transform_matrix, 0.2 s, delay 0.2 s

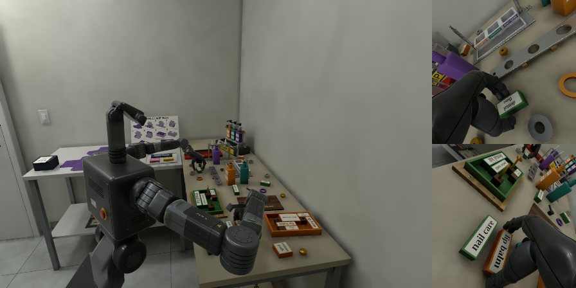R 394 -316 23, 0 0 -100, 50 86 0, 96, tips 15 -9 124, 23 103 125, 6 103 125, -10 40 66, -21 39 60. L 682 290 23, 0 0 -100, -89 46 0, 38, tips 15 -20 124, 24 -73 125, 7 -74 125, -10 -40 66, -22 -39 60. Base. Camera -330 -857 719, 68 66 -32, 69 -72 0
right matrix: -0.864 0.503 0.000 0.394 0.503 0.864 -0.002 -0.316 -0.001 -0.001 -1.000 0.023; gripper: 0.096; thumb: 0.015 -0.009 0.124; index: 0.023 0.103 0.125; middle: 0.006 0.103 0.125; ring: -0.010 0.040 0.066; little: -0.021 0.039 0.060
left matrix: -0.464 -0.886 -0.001 0.682 -0.886 0.464 -0.002 0.290 0.003 0.000 -1.000 0.023; gripper: 0.038; thumb: 0.015 -0.020 0.124; index: 0.024 -0.073 0.125; middle: 0.007 -0.074 0.125; ring: -0.010 -0.040 0.066; little: -0.022 -0.039 0.060
base: 0.000 0.000 0.000

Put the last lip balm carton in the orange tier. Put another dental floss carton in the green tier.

right matrix: -0.864 0.503 0.001 0.394 0.503 0.864 -0.001 -0.315 -0.001 -0.001 -1.000 0.023; gripper: 0.083; thumb: 0.015 -0.003 0.124; index: 0.023 0.097 0.125; middle: 0.006 0.096 0.125; ring: -0.010 0.040 0.065
left matrix: -0.465 -0.885 -0.001 0.682 -0.885 0.465 -0.003 0.290 0.003 -0.001 -1.000 0.023; gripper: 0.026; thumb: 0.015 -0.026 0.124; index: 0.024 -0.066 0.125; middle: 0.006 -0.066 0.125; little: -0.021 -0.039 0.060
